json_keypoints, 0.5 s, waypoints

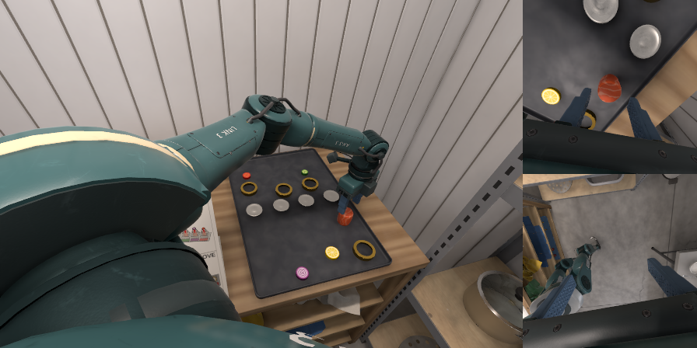R 113 -427 437, 0 0 -100, -34 -94 0, 110. L 589 266 84, 0 0 -100, 100 -7 0, 57. Base. Head 50 42. Camera 83 64 634, 48 57 -67, 77 -64 0
{"right": {"points": [112.7, -427.0, 557.2, 134.3, -365.8, 437.2, 90.7, -488.2, 437.3]}, "left": {"points": [589.3, 265.8, 203.7, 627.3, 263.9, 83.7, 550.9, 268.9, 83.8]}, "base": [0.0, 0.0, 0.000], "head": [0.872, 0.731]}

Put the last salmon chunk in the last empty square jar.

{"right": {"points": [112.9, -426.9, 557.0, 134.5, -365.7, 436.9, 90.8, -488.2, 437.0]}, "left": {"points": [588.8, 264.7, 174.3, 624.8, 262.9, 54.3, 552.4, 267.7, 54.4]}, "base": [0.2, -0.1, 0.000], "head": [0.870, 0.731]}
